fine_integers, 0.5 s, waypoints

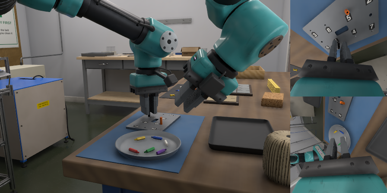R 707 -92 95, -13 67 -73, 57 -55 -61, 14. L 803 76 30, 0 0 -100, -87 49 0, 13. Camera 249 -349 224, 77 60 -22, 62 -79 -2
70748,-9218,9547,-22621,-7803,-1375,1382,80295,7615,2952,15886,-27037,19,1299

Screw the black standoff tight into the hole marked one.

70752,-9217,9545,-22622,-7803,-1375,1382,80286,7626,2958,27381,-15427,-18,1299
